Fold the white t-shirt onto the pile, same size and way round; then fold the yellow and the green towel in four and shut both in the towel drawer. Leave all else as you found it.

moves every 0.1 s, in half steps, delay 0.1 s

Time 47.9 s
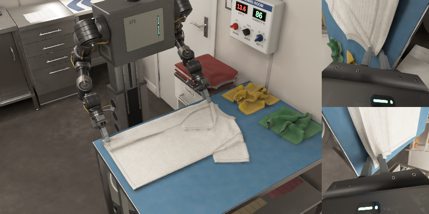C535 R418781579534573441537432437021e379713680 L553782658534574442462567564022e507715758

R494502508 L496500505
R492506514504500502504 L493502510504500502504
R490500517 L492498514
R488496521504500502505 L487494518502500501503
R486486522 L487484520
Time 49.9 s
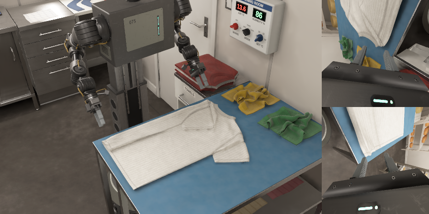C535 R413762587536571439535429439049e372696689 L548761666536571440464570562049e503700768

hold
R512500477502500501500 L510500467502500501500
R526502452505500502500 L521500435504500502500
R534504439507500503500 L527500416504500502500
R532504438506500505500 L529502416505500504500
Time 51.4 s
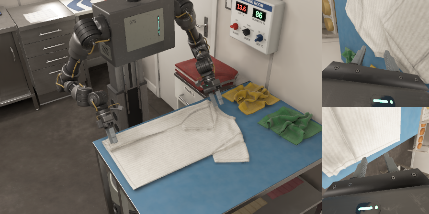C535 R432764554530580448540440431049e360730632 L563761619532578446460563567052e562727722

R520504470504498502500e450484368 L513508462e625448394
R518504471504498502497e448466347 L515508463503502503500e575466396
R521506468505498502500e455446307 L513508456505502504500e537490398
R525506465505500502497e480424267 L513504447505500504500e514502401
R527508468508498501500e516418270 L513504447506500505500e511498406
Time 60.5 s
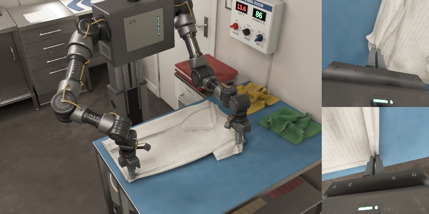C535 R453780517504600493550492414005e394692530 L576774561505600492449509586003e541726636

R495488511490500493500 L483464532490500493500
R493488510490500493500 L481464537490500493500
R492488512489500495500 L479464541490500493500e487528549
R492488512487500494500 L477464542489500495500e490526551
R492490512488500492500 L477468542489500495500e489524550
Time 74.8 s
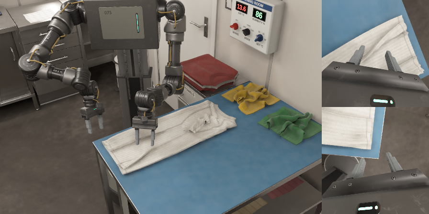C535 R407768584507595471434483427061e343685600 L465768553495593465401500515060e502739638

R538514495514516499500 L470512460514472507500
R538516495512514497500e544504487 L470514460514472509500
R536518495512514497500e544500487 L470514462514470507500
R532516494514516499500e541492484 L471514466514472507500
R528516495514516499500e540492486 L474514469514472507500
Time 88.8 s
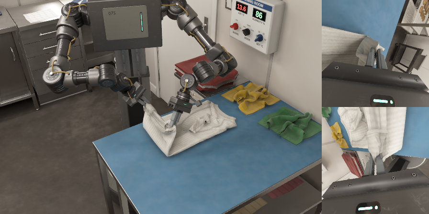C535 R470747608556578528433562459007e371695587 L499747561461578451433439457007e567710638

R474498494500508500500 L459500485498508500500 B500500522
R472498493500508500500e464494504 L459498486500508500500 B500500522
R472500493500508500500 L458498483500510500500 B500500523
R472500490500510500500 L454500483500510500500 B500500524
R470500492500510498500 L456500484500510500500 B500500524
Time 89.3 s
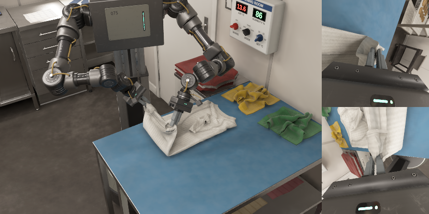C535 R470747608555579528434562458007e372695581 L500747562461577450433439457007e564711641

R470500491500510498500 L456498483500510500500 B500500524
R470500493500510500500 L453498482500510500500 B500500525
R470500492500510500500 L453500481500508500500 B500500525
R469500491500510500500 L453500482500510500500 B500500524
R467500493500510500500 L451500483500510500500 B500500524
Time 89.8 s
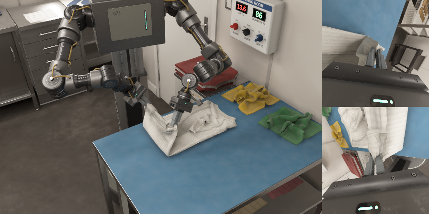C535 R471747608556578528434562458007e372695577 L500747562461578450433439457007e561711644

R467500492500510500500 L450498482500510500500 B500500524
R469500492500510500500 L452498481498510500500 B500500524
R471498491500510500500 L454500481500510500500 B500500524
R471498493500510500500 L454500482500510500500 B500500524
R471500492500508500500 L454498483500510500500 B500500522
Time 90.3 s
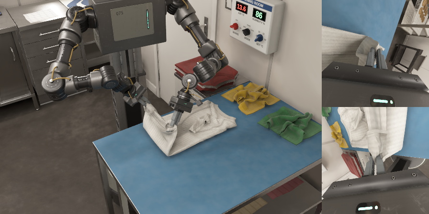C535 R471747608556578528434562458007e373695572 L500747562461578450433439457007e558710647

R469502491500508500500 L454500484500510500500 B500500522
R469500493500510500500 L455500483500510500500 B500500522
R473500493500510500500 L457498483500508500500 B500500521
R475498493500508500500 L459498483500508500500 B500500520
R473500492500508500500 L459500484500508500500 B500500519
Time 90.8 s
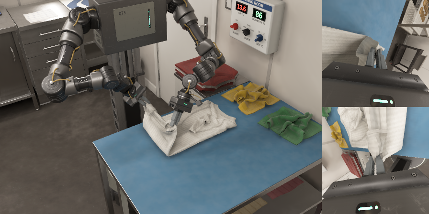C535 R470747608555579528434562458007e374694568 L499747562461578450433439457007e554708648

R473500492501508498500 L458500485500508500500 B500500518
R475500494501508498500 L463500486498508499500 B500500517
R477500494500508500500 L465498486498508499500 B500500517
R479500495500508500500 L469498487500508500500 B500500516
R481500495500508500500 L468498488499506502500 B500500514
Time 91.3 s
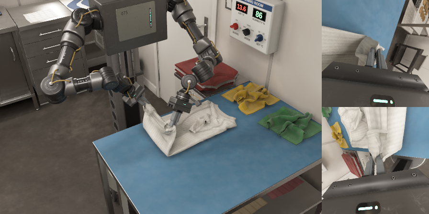C535 R470747608556578527434562458007e374694566 L499747561461578450432439458007e551707650

R481500495500506500500 L469500491499506502500 B500500513
R481498495500506500500 L469500490500506500500 B500500512
R483498495 L474500490500506500500 B500500511
R484500496500504500500 L476500490500506500500 B500500509
R486500496500504500500 L480500491500504500500 B500500508
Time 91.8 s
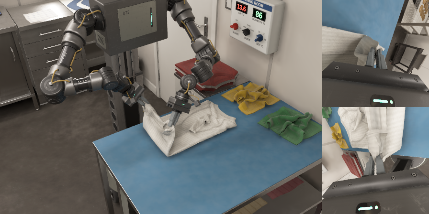C535 R469747607556578527433562459007e373693564 L497747561460577451432439459007e548705650

R487500499500504500500 L482498492500504500500 B500500507
R490500498500504500500 L485500495 B500500505
R492500499500504500500 L486498496500502500500 B500500504
R494498499 L488500497500502500500
R494498499 L491500496500502500500 B500500501
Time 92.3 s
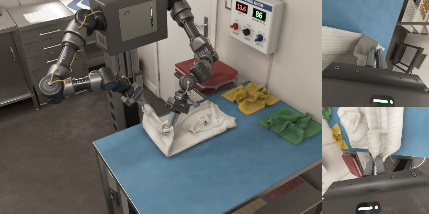C535 R468747607556578526432562460007e373692563 L496747560460578451432439459007e546704650

R496500498500502500500 L495500498500502500500
R496500498 L496498498
L496500500
hold
R499500502
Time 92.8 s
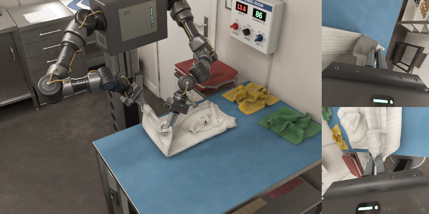C535 R467747607556579526432562460007e372692563 L494747560459578452432439460007e545704649

hold
hold
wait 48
R517498512 L518498508
R534498522 L536496518
R544498529 L548496524
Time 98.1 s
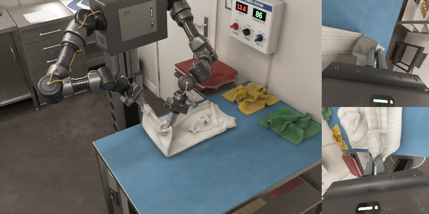C535 R469747608557578526432562460007e376694563 L496747561460578452431439460007e548704651

R546498529 L548498524
R544498529 L547498523
R540500527 L545498522
R541500525 L545498522499500502500
R543498526 L544498524
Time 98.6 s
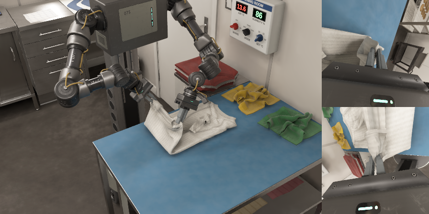C535 R480747616556579526432562460007e393698562 L509746567459577452432439460007e556706658

R544498529 L548500526
R542500528 L546500525500502500500
R534500522 L535500520
R528498517e537518515 L525500513
R527496519499498497500e532570552 L519500511
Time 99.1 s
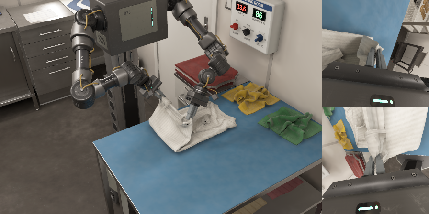C535 R491746622556579526432562460007e407702564 L520746573458577452432438461007e563706664

R524498515499500497500e527620600 L521500512
R527506514499502502500e535604597 L531502518
R535512520e547550561 L541504525
R547514528497502503500 L549512528
R550516529e558502517 L553520528
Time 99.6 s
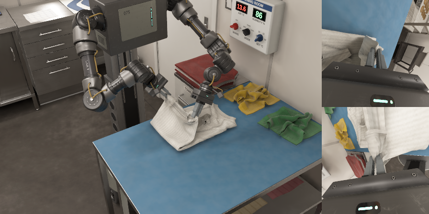C535 R499747627556579525432561460007e417720582 L528747578459577452432439461007e568706670

R550520529498500504500e551498514 L550524529
R549526528e545508527 L549526528
R546528529499500502500e537518539 L549528528
R546530529499500502500e533518539 L547530528
R543528526497500501500 L543530526
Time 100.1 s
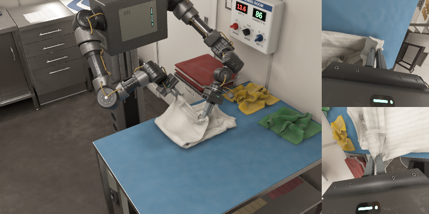C535 R512754634554581524430559459007e429722589 L541754585458577452432439461007e573707679

R539528524497500501500 L541530525
R536528523498500504500 L537526521502500501500
R533524519498500505500 L533524519502502501500
R531522518496500505500 L530524520504502502500
R531522518496500505500 L531524518504502502500
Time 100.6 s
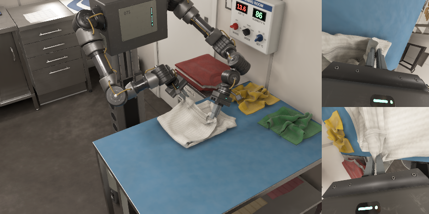C535 R523761640551583522428555458007e438724596 L551761591457577453432438460007e575707684

R529524518495500506500 L529524518504502502500
R528524517497502507500 L529524518504504502500
R526524516497500507500 L528524517
R526524516495500506500 L527524514502502501500
R525522513496500505500 L523524513504502502500
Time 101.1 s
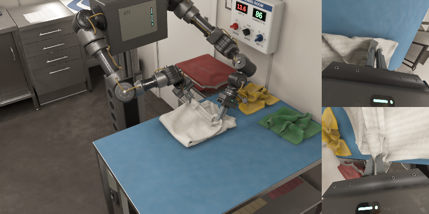C535 R530767644546587519425549456007e445723602 L558767595455578456432439460007e577706684

R522524514498500505500 L521524512504504502500
R518524513497500507500 L519526511504504502500
R517522510495500506500 L517524510504502502500
R512514508 L512514508
R503506503499500502500 L505506504
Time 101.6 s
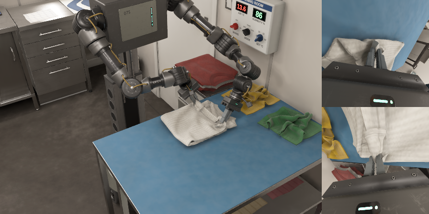C535 R536774648540590515422543454007e453721608 L564774599453578460432438460007e577704681

hold
hold
R500500500
hold
hold
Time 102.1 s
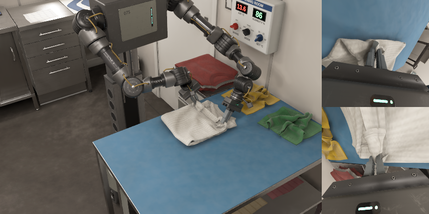C535 R536775648540590515422542454007e453721608 L564774599453579460432439460007e577704681

R502506501 L502506501
R504516502 L504512502
R504520502 L504514502499502502500
R504518502500500500505 L504512502499502502505
hold
